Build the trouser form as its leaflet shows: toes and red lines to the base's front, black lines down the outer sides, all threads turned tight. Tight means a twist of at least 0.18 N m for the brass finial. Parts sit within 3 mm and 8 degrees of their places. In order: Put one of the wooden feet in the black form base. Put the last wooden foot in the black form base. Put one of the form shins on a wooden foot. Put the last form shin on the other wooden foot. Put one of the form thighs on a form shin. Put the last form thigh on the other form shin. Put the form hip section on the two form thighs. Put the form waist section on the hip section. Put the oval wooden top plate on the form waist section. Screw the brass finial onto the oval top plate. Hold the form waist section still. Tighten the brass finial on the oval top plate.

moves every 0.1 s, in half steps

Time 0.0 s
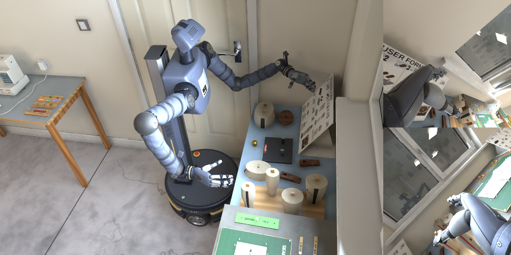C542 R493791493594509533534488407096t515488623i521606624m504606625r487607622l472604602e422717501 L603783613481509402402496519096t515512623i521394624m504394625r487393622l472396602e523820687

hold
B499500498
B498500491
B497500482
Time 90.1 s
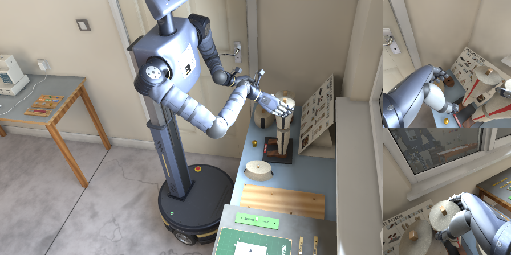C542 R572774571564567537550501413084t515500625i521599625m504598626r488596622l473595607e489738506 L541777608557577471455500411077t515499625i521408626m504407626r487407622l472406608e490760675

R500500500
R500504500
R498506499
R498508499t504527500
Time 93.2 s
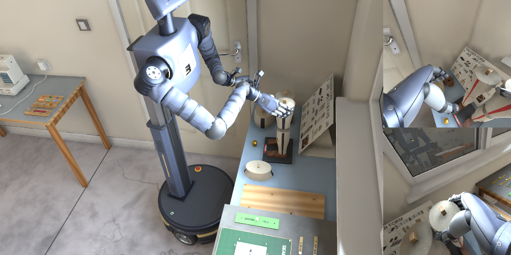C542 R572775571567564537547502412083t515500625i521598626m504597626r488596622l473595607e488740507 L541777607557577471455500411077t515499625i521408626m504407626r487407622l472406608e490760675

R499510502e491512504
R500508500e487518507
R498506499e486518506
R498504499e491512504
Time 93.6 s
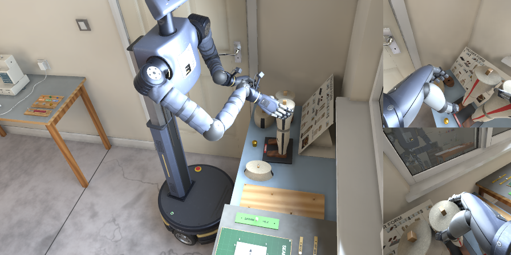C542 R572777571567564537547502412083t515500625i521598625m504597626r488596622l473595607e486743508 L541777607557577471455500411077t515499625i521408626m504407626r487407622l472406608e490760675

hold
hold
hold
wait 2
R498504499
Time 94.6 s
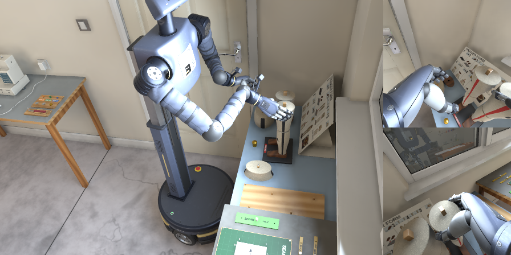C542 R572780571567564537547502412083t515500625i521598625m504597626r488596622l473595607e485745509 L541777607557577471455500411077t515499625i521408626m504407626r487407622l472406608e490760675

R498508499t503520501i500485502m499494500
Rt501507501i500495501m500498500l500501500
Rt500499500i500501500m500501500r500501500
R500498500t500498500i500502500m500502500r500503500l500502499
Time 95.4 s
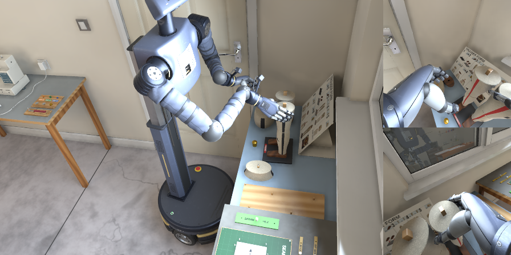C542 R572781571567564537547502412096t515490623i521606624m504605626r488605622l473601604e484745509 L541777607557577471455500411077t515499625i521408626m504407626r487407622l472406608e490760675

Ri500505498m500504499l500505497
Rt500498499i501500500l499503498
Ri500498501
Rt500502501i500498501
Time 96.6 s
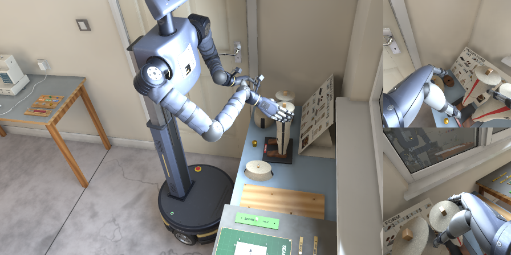C542 R572781571567564537547502412096t515486623i521607624m504608625r488608621l472602603e485745509 L541777607557577471455500411096t515512623i524396625m506394626r490460568l478461563e490760675

Lr501500498l501500498
Lr500500498l501500498
hold
Lr500500499
Ll500500499
hold
R493494496
R485482490
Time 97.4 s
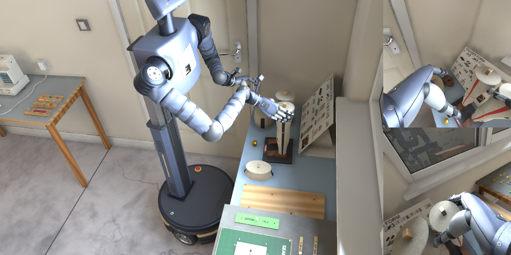C542 R571780571567564537547502412096t515486623i521607624m504608625r488608621l472602603e484745509 L541777608557577471455500411096t515512623i524396625m506394626r490460566l479461560e490760675

R472470479
R462460469e488490453 Lt500496501i500501500m500502499
R453460447499496502500e477482430 L496506500503498504500t500491502i500505501m500505500e486506493
R449466423496492503500e461476409 L490516502504494509500t500492501i500504500e468512484
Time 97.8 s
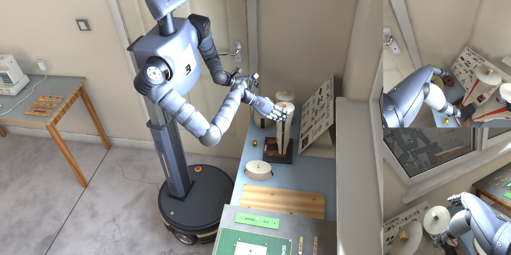C542 R564773564567565537548502412096t515486623i521607624m504608625r488608621l472602603e481743499 L541778608557577472455500411095t515508624i523401626m506396625r490460566l479461560e489761674

R446478399496488504500e440468392 L485534508508488520500i500500499m500505500e450518470
R445490387496484504500e425458382 L483552516512482530500i501497498m500504500e436526454
R446506381495480506500e410450385 L487574534512482530500i501496498m500504500e411516464
R448522382492478507500e399446398 L497590555508488520500t500499500i500492498m500501500e395498487
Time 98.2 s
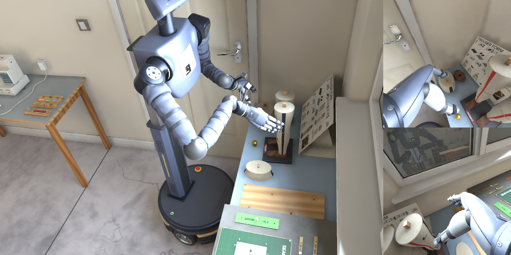C542 R552771542560568542557501418096t515486623i521607624m504608625r488608621l472602603e466735475 L538789612544588483465499406085t515503624i524405627m506402625r490460566l479461560e475765667

R449538387492480507500e397446415 L510596574505494512500t500491501i500495499m500503500r500499499l500499498e420482516
R450548394495480506500e401450434 L522594585503496508500t499500500i500497498m500501500r500499500l500500499
R452556395495482506500e406456450 L535586590504496506500t500503500
R455562394495486506500e415464464 L544582590504496506500i500502499r500500501
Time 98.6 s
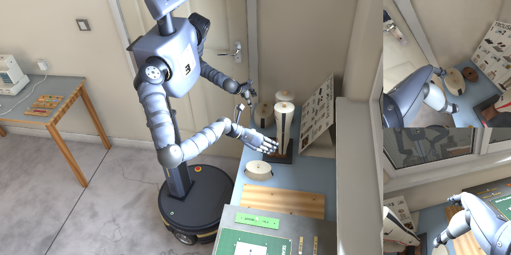C542 R541781519550573546568500427096t515486623i521607624m504608625r488608621l472602603e444724461 L541809629538592487469499405084t515501625i523401626m506403625r490459566l478461559e466761673

R457564402496488504500e431474477 L547578589502496505500t500502500
R461558413496488503500 L547574589502496505500
R468546435496492503500 L544568582504498506500
R479530458498496504500 L539562573503498504500
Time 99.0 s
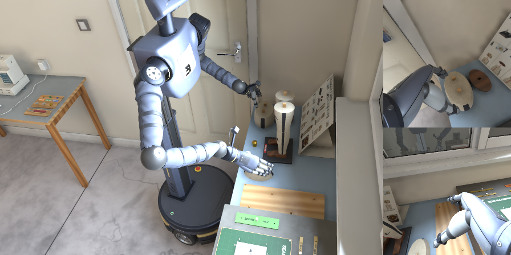C542 R532793500544576548574499433096t515486623i521607624m504608625r488608621l472602603e432720457 L551825647534593490471500404086t515504625i523403625m506403625r490460566l478461559e470758679

R492514480499498502500 L532548556501498503500e524494510
R497506492 L522530536
L511514519
hold
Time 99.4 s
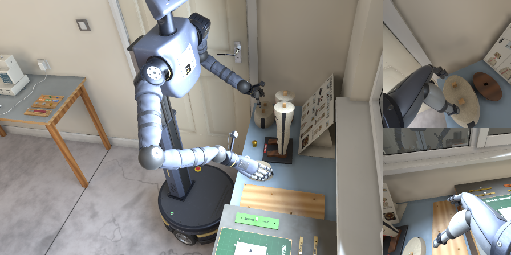C542 R531795498543576548575500434096t515486623i521607624m504608625r488608621l472602603e430720457 L556833656533594490472500404085t515504625i523403625m506403625r490460566l478461559e474757681

hold
hold
hold
hold
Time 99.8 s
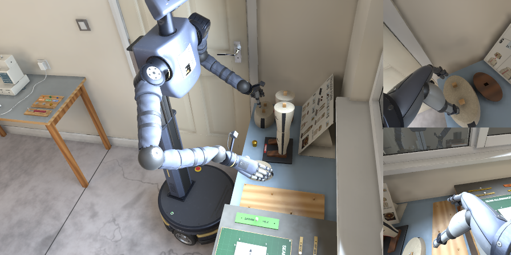C542 R531795498543576548575500433096t515486623i521607624m504608625r488608621l472602603e430720457 L556833656533594490472500404085t515504625i523403625m506403625r490460566l478461559e474757681

R502500501
R502500501
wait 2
L503508499
L505518498502500501500
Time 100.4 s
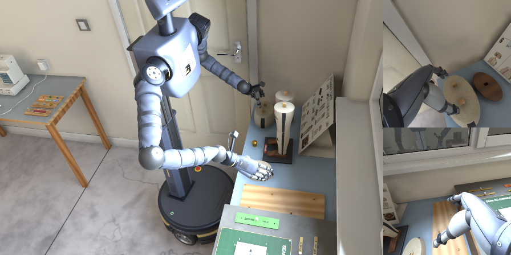C542 R531795498543576548575500433096t515486623i521607624m504608625r488608621l472602603e431720457 L556834656533594490472500404085t515504625i523403625m506403625r490460566l478461559e474757680

L512530495
L518540496
L517542497
L513538496t500496500i500505500m500504500
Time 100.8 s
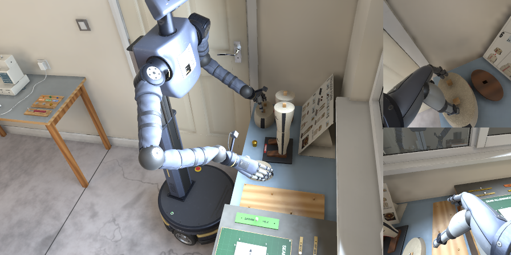C542 R531795498543576548575500433096t515486623i521607624m504608625r488608621l472602603e431720457 L560842655533594491472500404085t515503625i523403625m506404625r490460566l478461559e477761676

L509528496t500489500i500512500m500512500
L505518498t500489500i500512500m500512500
L503508499t500491500i500505500m500505500
Li500503500m500503499r500500499
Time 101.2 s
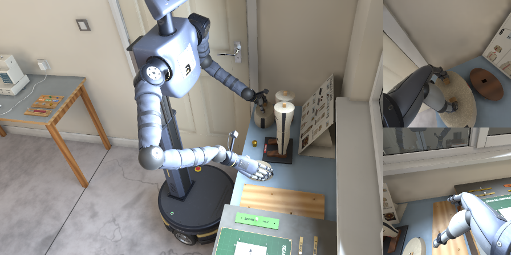C542 R531795498543576548575500433096t515486623i521607624m504608625r488608621l472602603e431720457 L561845655533594491472501404068t515495625i523412625m506412625r490460566l478461559e479762673

R502500501 Lt501474498i499513500m500512498r500500497l500499498
Lt503457492i499522498m500521496l501500497
Lt504452488i499525497m499524495r500500497l501499497
Lt504451487i498527496m499526494r500500497l501499497
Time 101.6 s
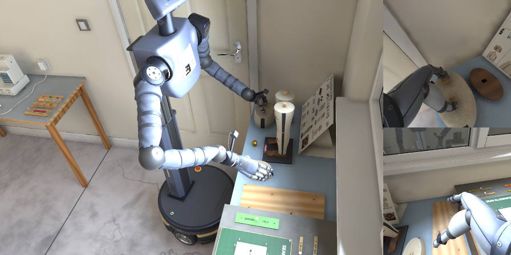C542 R531795498543576548575500433096t515486623i521607624m504608625r488608621l472602603e431720457 L561845654533594491472501404064t515493625i524413625m506413625r490460563l479460556e479762673

Rt500497498i500503498m500503498r500503498l500506496 L500500500r500500497e506498505
Rt500490495i500511494m500509494r500509494l500511492 L500488500t503454489i498526497m500524495r500500497l500500498
Rt499491495i500509494r500509495 L503470499t502460491i499522498m500521496r500500497l500500498
Rt500495496 L508438497t502467494i499518498m501517497l500500498
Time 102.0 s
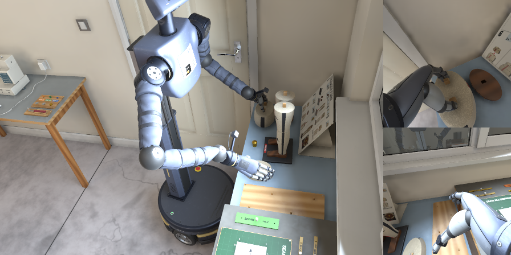C542 R531795498543576548575500433096t515477618i521616618m504616620r488617616l473610598e431720457 L561841654532594491472500404065t514493625i524414625m506414625r490460559l479460553e479761674

Ri500501499r500502499l499506496 L513410493501502498500t502476497i499513499m501513498r500499497l500499498
Rt500499499l499504497 L526396484501508498500t502483499i499510500m500509499e513480531
Rt500499500 L542392474500514500500t502485499i499508500m500508499l500499499e531480531
L558392464500520500500t502482499i499509500m500509499r499499499l500499499e547482522
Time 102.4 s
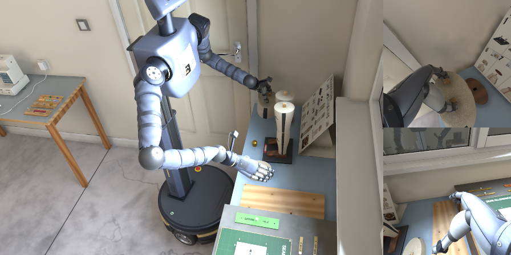C542 R531795498543576548575500433096t515477617i521617618m504617619r487617615l472614595e431720457 L568820650532594489465501406066t515495624i523414625m506414625r490459557l478459551e481758681

L567396456500524500500t503471497i499514499m500514498r499498500l500499500e558486514
L574402452500528500500t504457492i499521498m500521496e568486507
L576404451500530500500t504454490i498523497m500522495r500499500e573486501
L579406450500532500500t504454489i498524497m500523495e577482498
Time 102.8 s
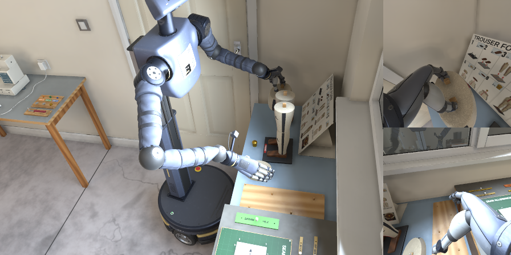C542 R531795498543576548575500433096t515477617i521617618m504617619r487617615l472614595e431720457 L583799640529594483447501415065t515494625i524414625m506414625r490457557l478458551e495755682

L579406450498534499500t504455490i498523497r500500499e578478497
L579408450498536499500t504457490m500522495e579474495
L577408449498536499500t503460492i498521498m500520496l500500499e579472490
L578406447500536500500t503466494i499518498m500517497e581470482
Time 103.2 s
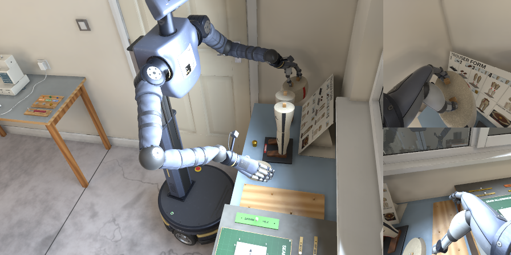C542 R531795498543576548575500433096t515477617i521617618m504617619r487617615l472614595e431720457 L600781628523594475427500432065t515494625i524414625m506414625r490457556l478458551e512750680

L580404448500538500500t503471497i499515499m500515498e579466477
L580406448498538499500t502475497i499513499m500513498e577464472
L579406450498536499500t502478498i498512499m500512498e575462466
L576406447499534497500t502476498e576460460
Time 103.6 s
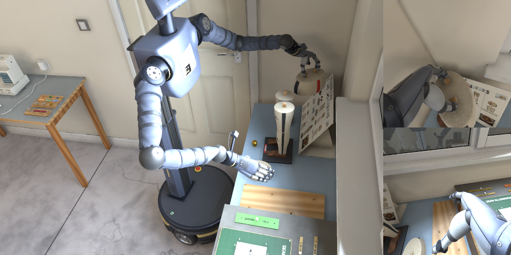C542 R531795498543576548575500433096t515477617i521617618m504617619r487617615l472614595e431720457 L617761617515594470411500454066t515494624i523414625m506414625r490457556l478458551e528742674

L569404443499536497500t503466495i498517499m499517497
L549406433498538499500t504460493i499520498m499519496
L525410428498544499500t504457491i499522498m500521496
L499436439498554499500i499522497
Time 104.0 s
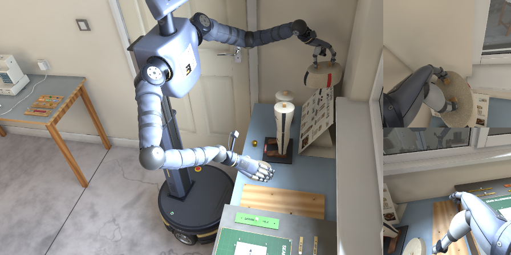C542 R531795498543576548575500433096t515477617i521617618m504617619r487617615l472614595e431720457 L625743603506594466401500483065t515494625i524414626m506414625r490457556l478458551e542733664

L480462459500562500500
L469482473498566499500t503460492i498521498m500520496
L464490478498566499500t503463493i498519498m500518496
L460496478498566499500t503467495i498517498m500516497
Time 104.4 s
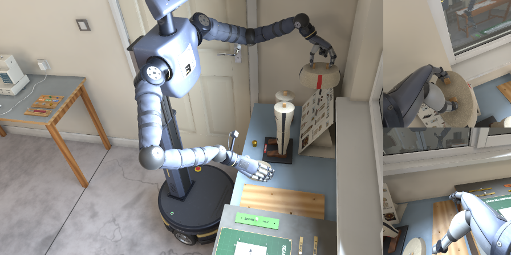C542 R531795498543576548575500433096t515477617i521617618m504617619r487617615l472614595e431720457 L618739596490594468405500531065t515494625i524414625m506414626r490457556l478458551e544730665

L458496477500568500500t502471496i498515498m500514497
L454500477499568502500t502473497i498514499m500513498
L448504478499568502500t502474497i499513499m500512498
L443508480500566500500t502475498
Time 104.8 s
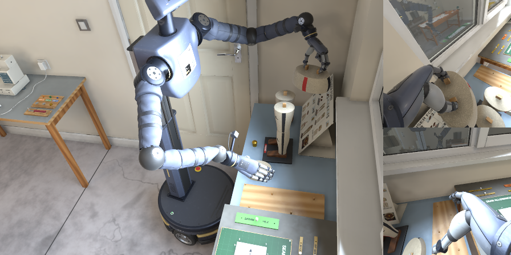C542 R531795498543576548575500433096t515477617i521617618m504617619r487617615l472614595e431720457 L608740592475594477431500573065t515494624i524414625m506414626r490457556l478458551e546729664

L441506479500566500500t502471497i499514499m500514498
L437508477499568502500t503466495i498517499m500516497
L436508477499568502500t503462493i498519498m500518496
L434508476500568500500t503459492i498520498m500519496
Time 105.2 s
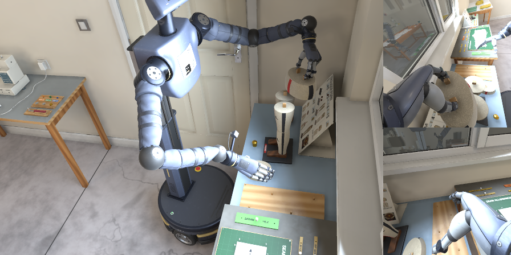C542 R531795498543576548575500433096t515477617i521617618m504617619r487617615l472614595e431720457 L594742588467594491474500597065t515494624i523414625m506414625r490457556l478458551e547729659

L430508474500566500500
L428510475500560500500t503461493
L431508477500554500500t503462493e505500480
L446506482501540503500t503463493i499519498m500518496e506492492
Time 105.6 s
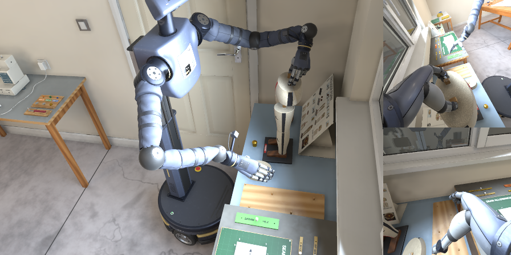C542 R531795498543576548575500433096t515477617i521617618m504617619r487617615l472614595e431720457 L580745583467594506517500599065t515494625i523414625m506414625r490457556l478458551e549729653

L463502488501524503500t503464494i499518498m500517496e504492497
L481500497t503467495i499517499m500516497
L493498501500502500500t502470496i498516499m501515497
L499498502t502472497i498515499m501514498
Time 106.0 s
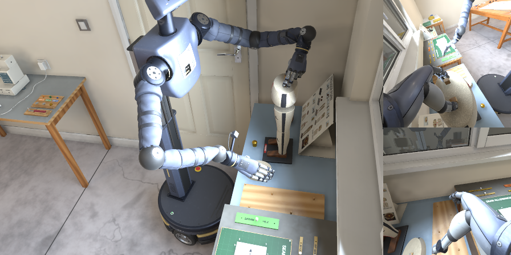C542 R531795498543576548575500433096t515477617i521617618m504617619r487617615l472614595e431720457 L576745583467594508524500597065t515494625i524414625m506414625r490457556l478458551e549728653

Lt502473497i498514499m501513498
Lt502467495i499517498m500516497
Lt503463494i499519498m500518496
R498500499 Lt503462493
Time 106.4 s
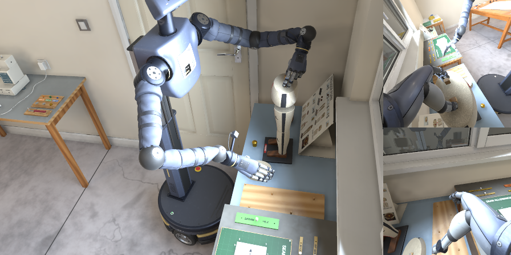C542 R531795498543576548575500433096t515477617i521617618m504617619r487617615l472614595e431720457 L576745582467594508524500597065t515494625i524414625m506414625r490457556l478458551e549728653

R496498498 Li498519498
Lt503463494
hold
Lt503465494i498518498
hold
Lm500517496
L499498497
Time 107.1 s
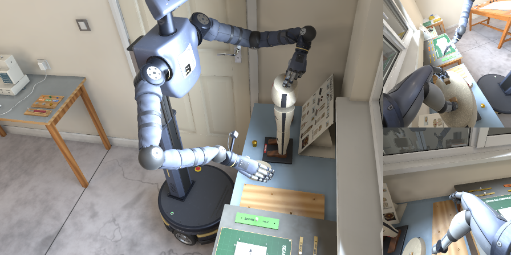C542 R531795497543576548575500433096t515477617i521617618m504617619r487617615l472614595e430720457 L576745582467594508523500597065t515494625i524414625m506414625r490457556l478458551e549728653

L499498497499500497500
L499500497497498496500t503466495i498517498m500516497
L498500499497498496500
R499500502
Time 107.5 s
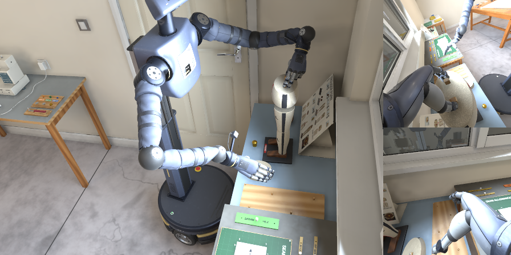C542 R531795497543576548575500433096t515477617i521617618m504617619r487617615l472614595e430720457 L576746582468595507523501597065t515494625i523414625m506414625r490457556l478458551e549729654

L498500499
L498504499
L498506499
L500506500
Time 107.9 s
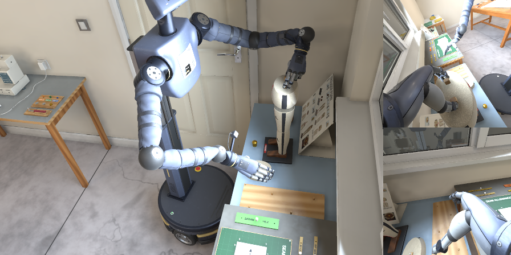C542 R531795498543576548575500433096t515477617i521617618m504617619r487617615l472614595e431720457 L576747582469595507523501597065t516494625i523414625m506414625r490457556l478458551e548730654

L500506500
L498504499
L498502499
hold
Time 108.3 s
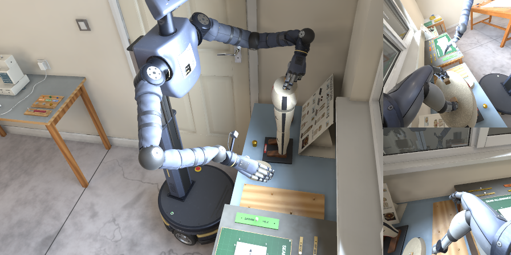C542 R531795498543576548575500433096t515477617i521617618m504617619r487617615l472614595e431720457 L576749582469595507523501597065t516494625i523414625m506414625r490457556l478458551e548730654

hold
hold
L499502502
L499508502
L500514500
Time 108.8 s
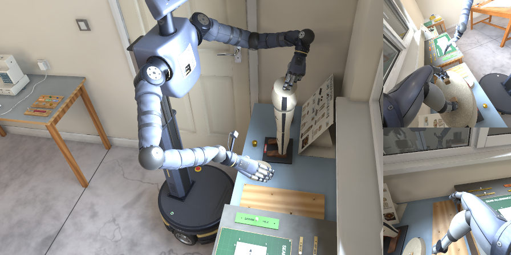C542 R531795498543576548575500433096t515477617i521617618m504617619r487617615l472614595e431720457 L576750582469595507523501597065t516494625i523414625m506414625r490457556l478458551e548731654

L500514500
L498512499
L498510499t501474497i499513499m500512498
Lt500491500i500504500m500504500
